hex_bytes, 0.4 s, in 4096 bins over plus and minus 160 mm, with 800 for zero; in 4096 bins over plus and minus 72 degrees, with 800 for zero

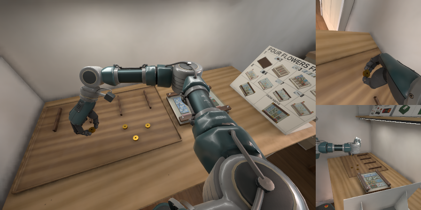R -275 442 283, 0 100 0, -62 0 -79, 18, tips 15 29 124, 24 62 125, 6 62 125, -10 43 56, -22 42 51. Base. Head -38 46. Camera 555, 0 72 69, 100 0 0

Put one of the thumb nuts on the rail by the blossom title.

B743BC80F7FD7FC5B1F78800800800800800800800800800800800800800800800800800800800800
